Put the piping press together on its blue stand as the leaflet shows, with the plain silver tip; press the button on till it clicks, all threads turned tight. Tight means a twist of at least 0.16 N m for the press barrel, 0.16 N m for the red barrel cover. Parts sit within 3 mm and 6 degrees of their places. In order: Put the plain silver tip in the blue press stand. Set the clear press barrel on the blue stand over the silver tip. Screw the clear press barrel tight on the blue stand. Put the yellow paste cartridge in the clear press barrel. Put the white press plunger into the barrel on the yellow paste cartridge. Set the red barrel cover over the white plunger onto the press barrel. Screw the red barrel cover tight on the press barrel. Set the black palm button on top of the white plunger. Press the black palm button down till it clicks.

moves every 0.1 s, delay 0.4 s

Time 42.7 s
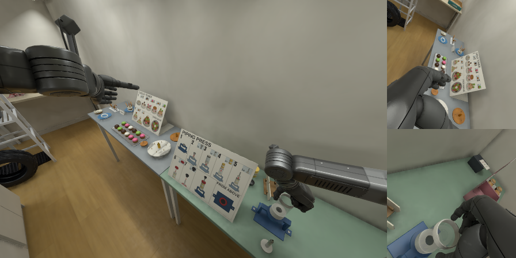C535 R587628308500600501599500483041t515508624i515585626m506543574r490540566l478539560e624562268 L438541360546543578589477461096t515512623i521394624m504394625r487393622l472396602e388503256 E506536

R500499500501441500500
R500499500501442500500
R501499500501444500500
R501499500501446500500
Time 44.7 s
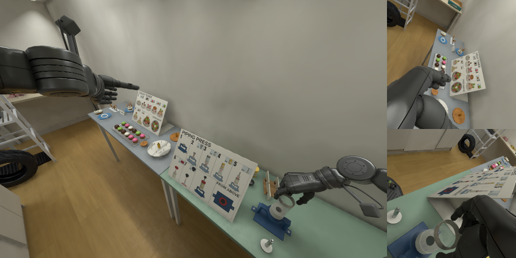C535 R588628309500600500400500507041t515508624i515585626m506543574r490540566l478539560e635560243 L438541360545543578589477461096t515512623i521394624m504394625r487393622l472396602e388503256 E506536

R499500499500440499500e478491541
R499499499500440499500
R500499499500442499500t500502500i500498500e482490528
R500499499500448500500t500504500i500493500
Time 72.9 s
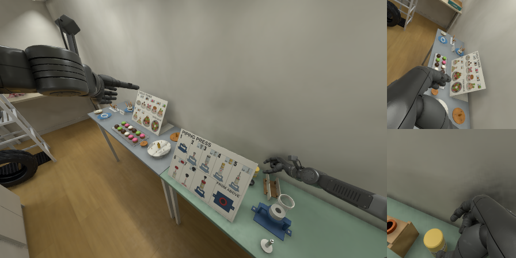C535 R599651364440574530545501589037t515511625i515583625m506544574r490540566l479539560e627580259 L438541360546543578589477461096t515512623i521394624m504394625r487393622l472396602e388503256 E506536

R483516507
R482518508
R484516508
R488513505t500503500i500497500
R493508503t500509500i500492500
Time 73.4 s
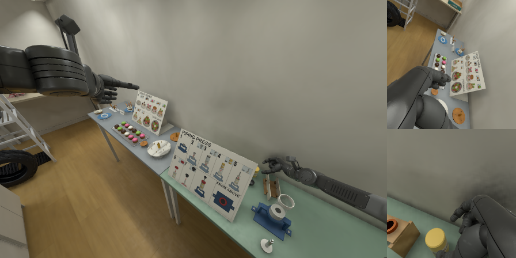C535 R597654365439573531545500589037t515511625i515583625m506544574r490540566l479539560e625582262 L438541360545543578589477461096t515512623i521394624m504394625r487393622l472396602e388503256 E506536

R496504501t500502500i500498500
Rt500506499i500495499m500500499r500500499l500500499
Rt500501500i500498500m500500501r499500500l500499500
Rt500504500i500495500r499500500
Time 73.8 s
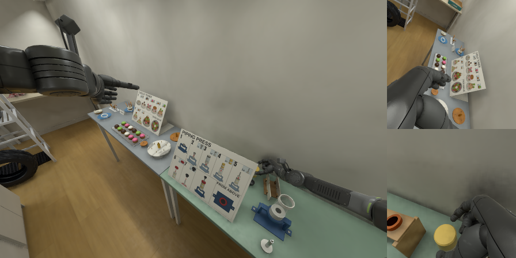C535 R591660367439573531545500589035t515512625i515581625m506544574r490540566l479539560e622584266 L438541360545543578589477461096t515512623i521394624m504394625r487393622l472396602e388503256 E506536

Rt500504500i500496500m500500501r500500501
Rt500504500i500496500
Rm500500499r500500499
Rt500507499i501492499m500500497r500500497l501501498
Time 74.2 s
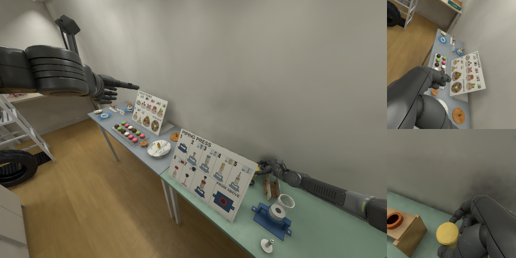C535 R591661368439573531545500589027t515518624i515576625m506544574r490540566l479539559e621585267 L438541360546543578589477461096t515512623i521394624m504394625r487393622l472396602e388503256 E506536

Rt501512497i502488497
Rm500500497r500500497l501501497
R500495499t501514497i501487497m500500497r500500497
R500488499i501487498m500500497r500500497l500500498
R501477493501498501500m500500497r500500497l500500498
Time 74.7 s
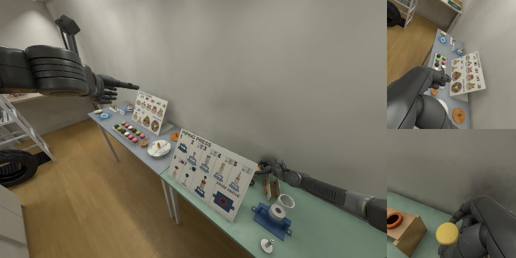C535 R591661368440573531545500589023t515520624i515573625m506544572r490540564l479539558e621584267 L438541360546543578589477461096t515512623i521394624m504394625r487393622l472396602e388503256 E506536

R502467481500495501500m500500497r500500497l500500498
R504459470500492500500
R503453463500491500500m500500497r500501497l500501498
R500452461500492500500e521473460
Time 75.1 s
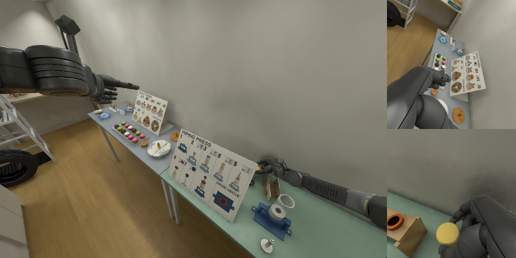C535 R591657367439573531545500589022t515521624i515573625m506544569r490540561l479540555e622581266 L438541360546543578589477461096t515512623i521394624m504394625r487393622l472396602e388503256 E506536

R497449463500494500500m500500497l500501498e518467461
R493449464
R492450462500498501500m500501498r500501499l500501499
R492455458500498501500
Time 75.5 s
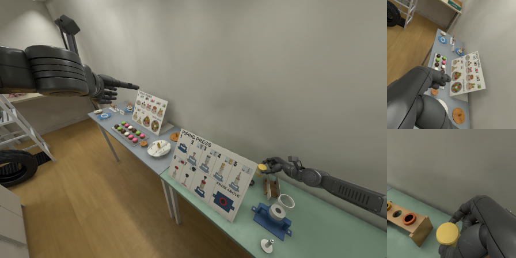C535 R592642355436573524536500593022t515521624i515573625m506544565r490541558l478541553e631573252 L438541360546543578589477461096t515512623i521394624m504394625r487393622l472396602e388503256 E506536

R494461452500497501500
R495468448500497500500t502513498r499501499l500500499
R497473446500496500500
R497478445500496500500
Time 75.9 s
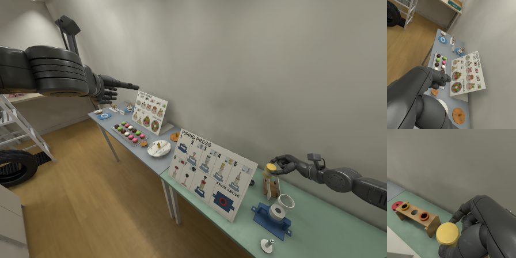C535 R591624341435573523533500594023t515521624i515573625m506545563r490542557l478542551e636563236 L438541360546543578589477461096t515512623i521394624m504394625r487393622l472396602e388503256 E506536

R498482447499495501500
R498491457
R498502473500497501500
R498508487e498502488
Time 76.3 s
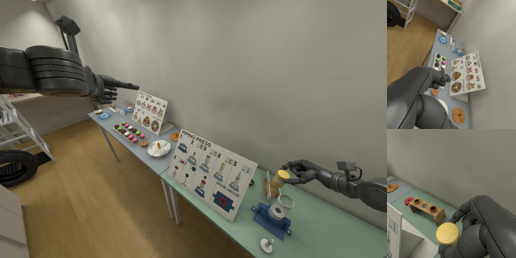C535 R590613321435573520529499596023t515521624i515573625m506545563r489542556l478542551e636561215 L438541360546543578589477461096t515512623i521394624m504394625r487393622l472396602e388503256 E506536

Re499503497
hold
hold
R500499501
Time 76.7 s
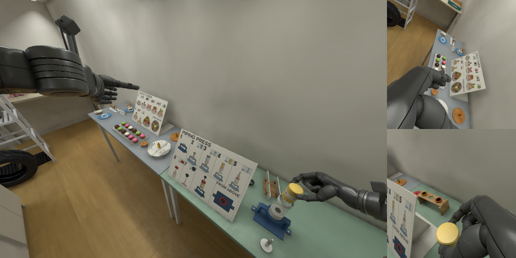C535 R589612309433572518525499597023t516521624i515573625m506545563r489542556l478542551e633560203 L438540360546543578589477461096t515512623i521394624m504394625r487393622l472396602e388503257 E506536

hold
R500503502
R500508503
R499513502
R499515501
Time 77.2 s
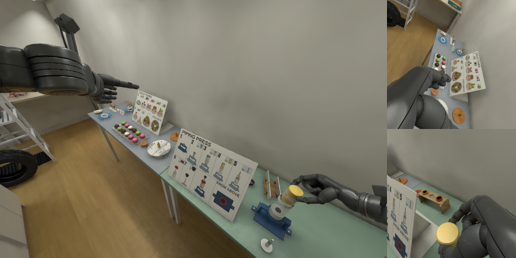C535 R589612308433572518525500597023t516521624i515573625m506545563r489542556l478542551e633560202 L438540360546543578589477461096t515512623i521394624m504394625r487393622l472396602e388502256 E506536

R499515501
R500515501
R500515500
R500515500
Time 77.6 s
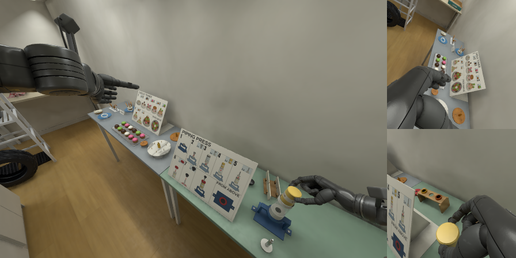C535 R589617309433572518525500597023t516521624i515573625m506545563r489542556l478542551e634560204 L438540360545543578589477461096t515512623i521394624m504394625r487393622l472396602e388502256 E506536

R499514500
R499512500
R500507501
hold
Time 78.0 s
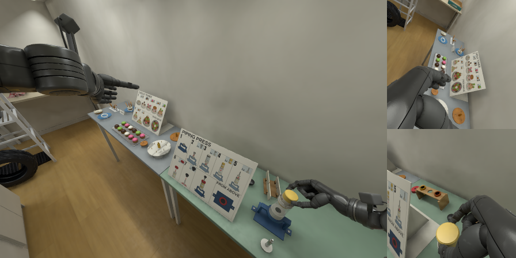C535 R589623309433572518525500597023t516521624i515573625m506545563r489542556l478542551e634561206 L438540360545543578589477461096t515512623i521394624m504394625r487393622l472396602e388502256 E506536

hold
hold
hold
hold
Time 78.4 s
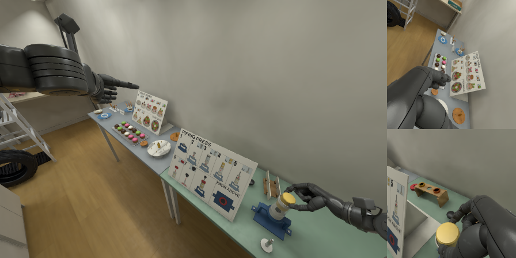C535 R589626309433572518525500597023t516521624i515572625m506545563r489542556l478542551e635561208 L438540360545543578589477461096t515512623i521394624m504394625r487393622l472396602e388502256 E506536

R499499501
hold
hold
hold
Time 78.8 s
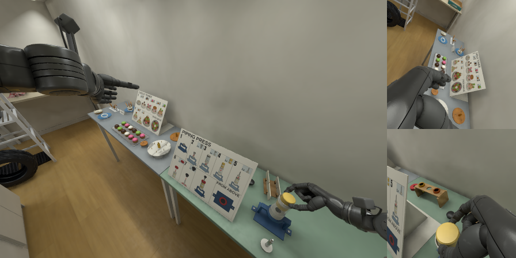C535 R589626309433572518525500597023t516521624i515572625m506545563r489542556l478542551e635561208 L438540360546543578589477461096t515512623i521394624m504394625r487393622l472396602e388502256 E506536

hold
Re499505497 Le500499500
Re498508495
Re498509494
Re498509495
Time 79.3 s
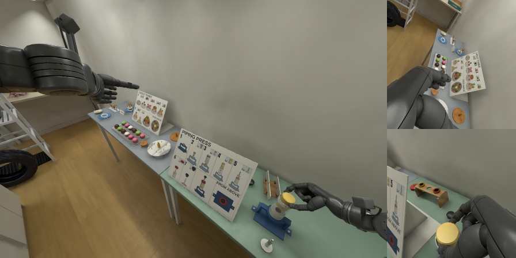C535 R589626309433572518525500597023t516521624i515572625m506545563r489542556l478542551e635561208 L438540360545543578589477461096t515512623i521394624m504394625r487393622l472396602e388502256 E506536

Re498510494
Re497514494
Re497514494
Re496517493
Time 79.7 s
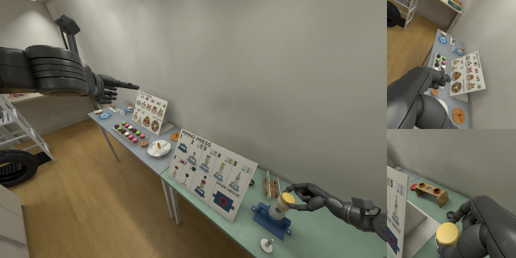C535 R589627309433572518525499597023t516521624i515572625m506545563r489542556l478542551e634565207 L438541360545543578589477461096t515512623i521394624m504394625r487393622l472396602e388503256 E506536

Re496516494
Re495519494
hold
hold
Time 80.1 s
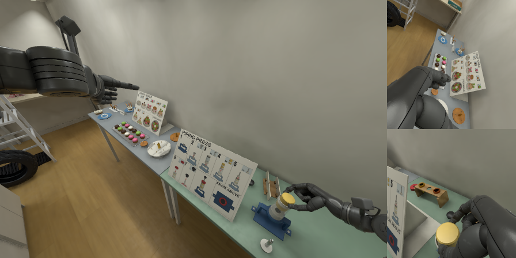C535 R589627309433572518525500597023t516521624i515572625m506545563r489542556l478542551e633570204 L438541360545543578589477461096t515512623i521394624m504394625r487393622l472396602e388503256 E506536

hold
hold
Rt501510498i501490498
Rt500503500i500497500
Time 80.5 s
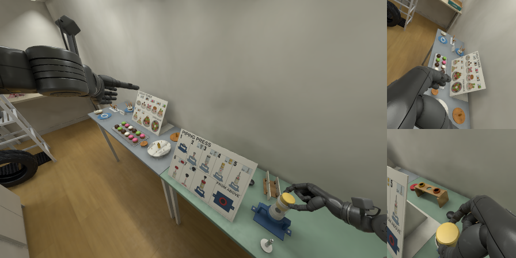C535 R589627309433572518525500597023t516521624i515572625m506545563r489542556l478542551e632575203 L438541360546543578589477461096t515512623i521394624m504394625r487393622l472396602e388503256 E506536

Rt500499500i500501500
Rt500499500i500501500
Rt500498500i500502500
Rt500498500i500502500
Rt500494500i500506500m500499504r500498502l500499501
Rm500498507r500498506l501498505
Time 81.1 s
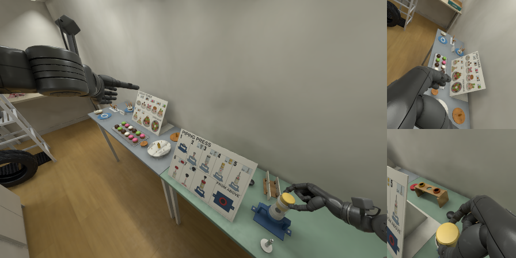C535 R589627309433572518525500597025t516519624i515574626m506545563r489542556l478542551e632575203 L438541360545543578589477461096t515512623i521394624m504394625r487393622l472396602e388502256 E506536

Ri500504500m500498507r500500505l501499504
Rm500500506r500500504l500500504
R500499501m500501505l501499504
R501496500r500500502l501499504
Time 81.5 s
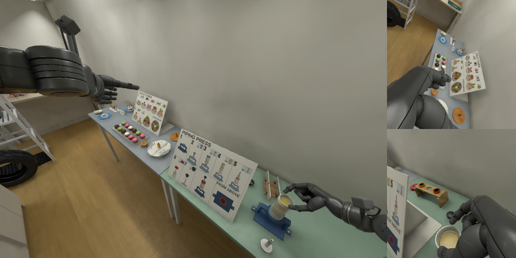C535 R589627309433572518525500597031t515515624i515578626m506544565r490541557l478541551e632575203 L438541360545543578589477461096t515512623i521394624m504394625r487393622l472396602e388502256 E506536

R502491500r500500502
R504484499r500500502e499496495
R505478499r500500502l500500501e499494495
R505480499e500492494
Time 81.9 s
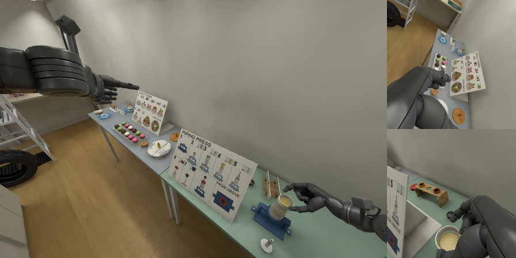C535 R589627309433572518525500597034t515513624i515581626m506543573r490541562l478539557e632575202 L438541360545543578589477461096t515512623i521394624m504394625r487393622l472396602e388503256 E506536

R503486500r500500502
R501493500r500499501
R500496501
hold
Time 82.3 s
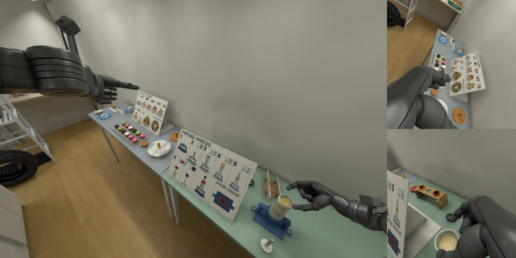C535 R591621308433572518525499597034t515513624i515581626m506544574r490541565l478539559e631573200 L438541360545543578589477461096t515512623i521394624m504394625r487393622l472396602e388503256 E506536

hold
hold
hold
Re497511498
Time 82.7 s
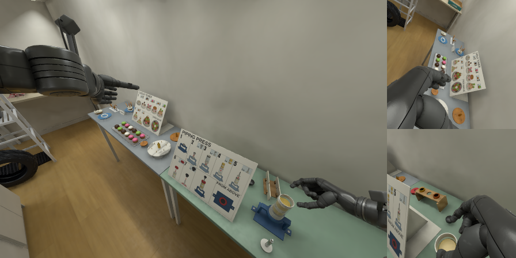C535 R592618308433572518525500597034t515513624i515581626m506544574r490540566l478539560e631573200 L438540360546543578589477461096t515512623i521394624m504394625r487393622l472396602e388502256 E506536

Re495519497
Re493524497
Re492526497
Re491527498
Re490529499
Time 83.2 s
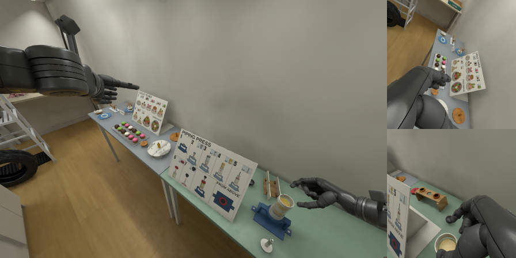C535 R592618308433572518525500597034t515513624i515581626m506544574r490540566l478539560e631576199 L438541360545543578589477461096t515512623i521394624m504394625r487393622l472396602e388502256 E506536

Re489529500
hold
Re496510501
hold
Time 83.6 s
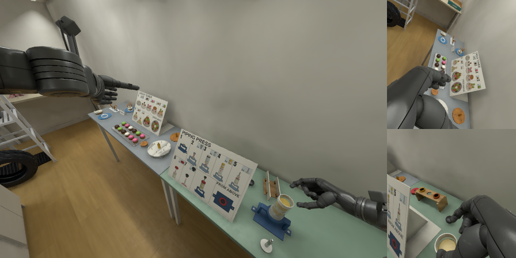C535 R592618308433572518525500597034t515513624i515581626m506544574r490540566l478539560e627586198 L438541360545543578589477461096t515512623i521394624m504394625r487393622l472396602e388503256 E506536

hold
hold
Re502494500
Re507482500
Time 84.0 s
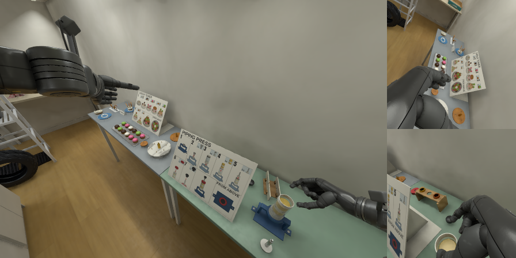C535 R592618308433572518525500597034t515513624i515581626m506544574r490540566l478539560e625592198 L438541360546543578589477461096t515512623i521394624m504394625r487393622l472396602e388503256 E506536

Re511471500
Re512467501
Re510470503
Re509471504
